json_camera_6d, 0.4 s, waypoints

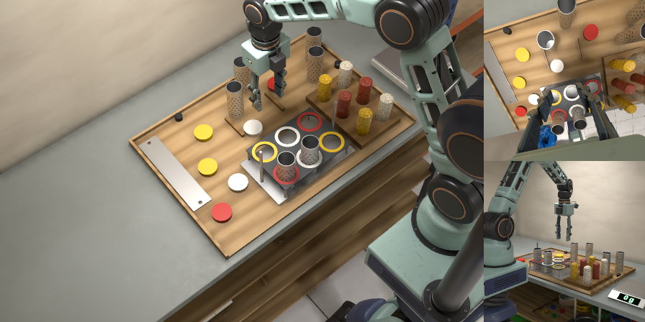R 63 -159 1435, 6 57 82, 79 -53 31, 57. Base. Camera 1286, -5 -56 -83
{"arm": {"position": [0.063, -0.159, 1.435], "rotation": [-0.612, -0.629, 0.479, 0.789, -0.532, 0.308], "gripper": 0.057}, "base": [0.000, 0.000, 0.000]}

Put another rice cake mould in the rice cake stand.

{"arm": {"position": [-0.024, -0.217, 1.511], "rotation": [-0.613, -0.634, 0.472, 0.788, -0.532, 0.309], "gripper": 0.057}, "base": [0.000, 0.000, 0.000]}
